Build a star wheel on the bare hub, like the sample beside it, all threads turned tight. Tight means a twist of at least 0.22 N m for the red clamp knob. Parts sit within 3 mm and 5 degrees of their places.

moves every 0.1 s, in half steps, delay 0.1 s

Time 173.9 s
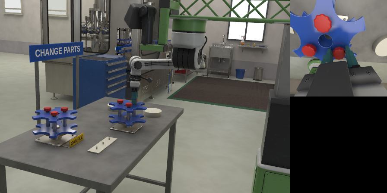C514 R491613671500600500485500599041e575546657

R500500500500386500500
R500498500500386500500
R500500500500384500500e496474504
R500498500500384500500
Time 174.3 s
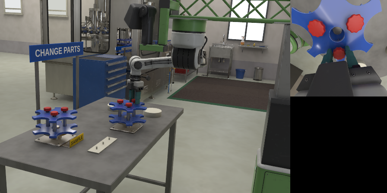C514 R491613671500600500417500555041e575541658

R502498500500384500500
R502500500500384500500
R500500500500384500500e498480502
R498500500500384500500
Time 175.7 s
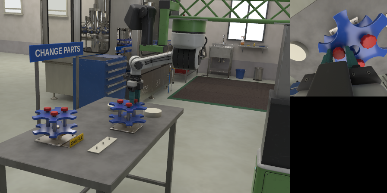C514 R491613671500600501444501417041e573532659

hold
hold
hold
R500500500500526500500
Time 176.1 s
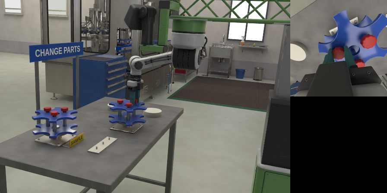C514 R491613671500600501444501417033e573532659

R500500500500570500500
R500500500500602500500
R500500500500614500500e504518498
R500500500500616500500
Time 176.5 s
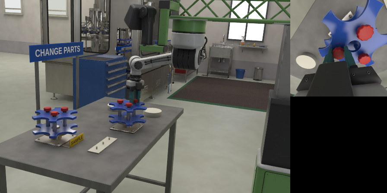C514 R491613671501600500415501447033e574535659

R500500500500616500500
R500500500500616500500e504518498
R502500500500616500500
R502500500500616500500
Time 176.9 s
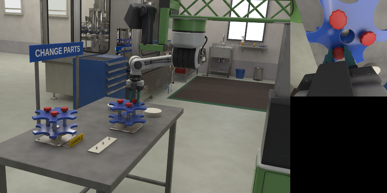C514 R491613671501600500407501538033e574540658

R502500500500616500500
R502500500500616500500e504520496
R502500500500616500500
R502500500500616500500
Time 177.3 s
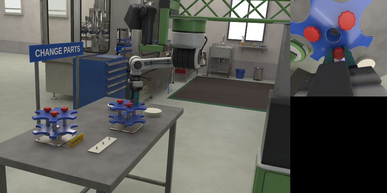C514 R491613671500600499456501590033e575544658

R502500500500616500500e503526494
R502500500500616500500
R502500498500616500500
R502500498500616500500e497526494
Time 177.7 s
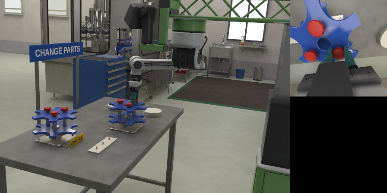C514 R491613671500600499538501593033e576549656

R502500498500616498500
R502500498500616498500
R502500498500616500500e497532490
R502500498500614500500
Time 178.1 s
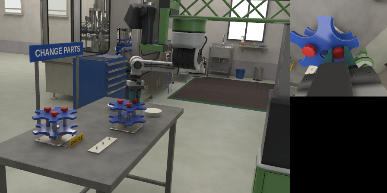C514 R491613671499600500594501534033e576556655

R502500498500614498500
R502500498500616500500e493534491
R500500498500616500500
R500500498498590500500
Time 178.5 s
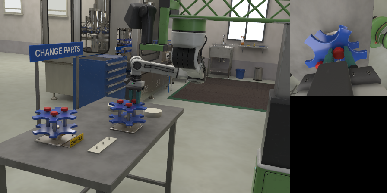C514 R491613671499600501588501453033e575563652

R500500498498546500500
hold
R500500498500502500500
hold
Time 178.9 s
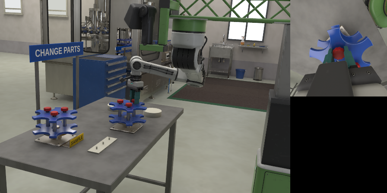C514 R491613671500600501562501421033e574567651

hold
R500500498498500500510
R500500498498500500508
hold
hold
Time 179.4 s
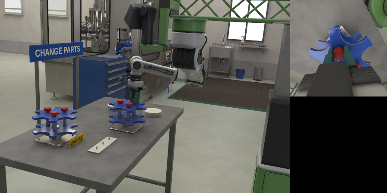C514 R491613671499600500561501421033e574567651

hold
hold
R500498500500492500500e502490504
R500498500500454500500e505476508
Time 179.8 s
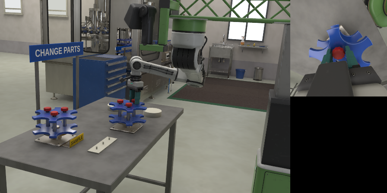C514 R491613671499600500562500422041e574567651

R500500500500412500500
R502500502500388500500
R502500500500384500500e507464511
R500498500500384500500
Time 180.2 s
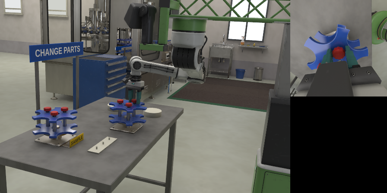C514 R491613671500600500596500473041e575560653

R500498500500384500500e503462512
R500500500500384500500
R500498500500384500500
R500498498500384500500e501470508
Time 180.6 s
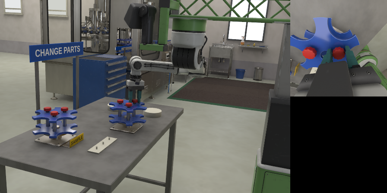C514 R491613671500600500584500554041e575553655

R500498500500386500500
R500500500500386500500e501466508
R500500500500384500500
R500498500500384500500
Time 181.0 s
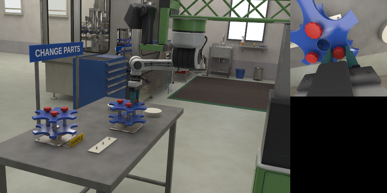C514 R491613671500600500517500599041e575547657

R500498500498384500500
R500500500498384500500e500476504
R502500500500384500500
R502500500500384500500e498472504
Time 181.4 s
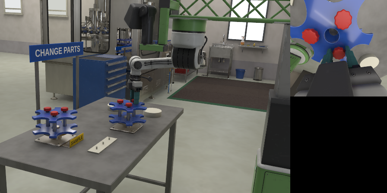C514 R491613671500600500438501578041e575542658

R500498500500384500500
R500498500500386500500
R500500498500386502500e500478502
R500500500500384502500
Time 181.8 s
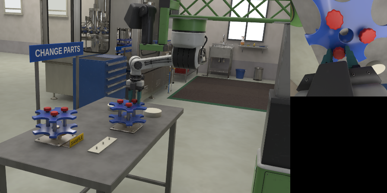C514 R491613671501600500401501517041e574538659

R500500500500384500500
R500500500500384500500
R500498500500392500500e494482503
R500498500500430500500
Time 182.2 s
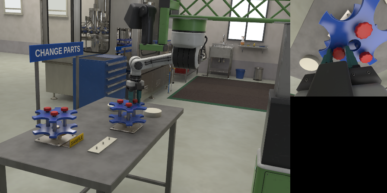C514 R491613671500600500428500430041e574533659

hold
hold
hold
R500500500500500500460
hold
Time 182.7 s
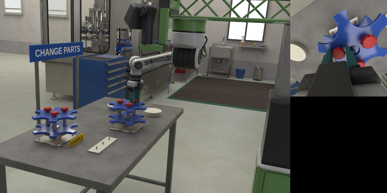C514 R491613671500600500444501417041e573533659

hold
hold
hold
hold
hold
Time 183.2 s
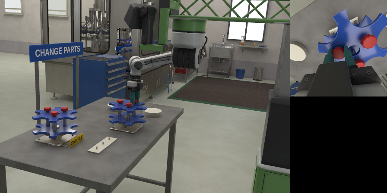C514 R491613671500600500444501417033e573533659

hold
R500500500500526500500
R500500500500570500500
R500500500500602500500e506516497
R500500500500614500500
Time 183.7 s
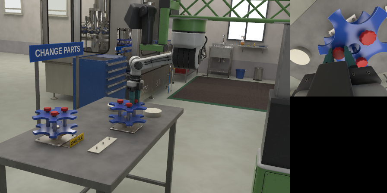C514 R491613671500600500421500439033e574535659

R500500500500616500500e506516497
R502500500500616500500
R502500500500616500500
R502500500500616500500e502516498
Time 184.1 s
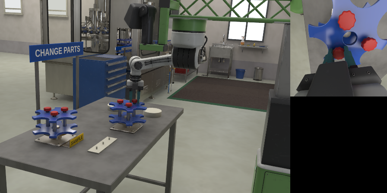C514 R491613671500600500402500518033e574539658

R502500500500616500500
R502500500500616500500
R502500500500616500500
R502500500500616500500e500522496
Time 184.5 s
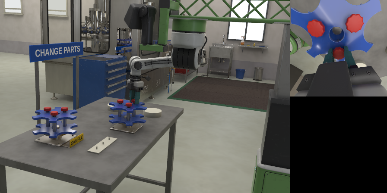C514 R491613671500600500447500585033e575544658

R502500500500616500500
R502500500500616500500
R502500498500616500500
R502500498500616500500e499524494
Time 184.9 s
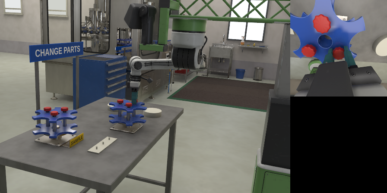C514 R491613671500600500528500596033e576550656

R502500498500616500500
R502500500500616500500
R502500500500616500500e499530492
R502500498500616500500
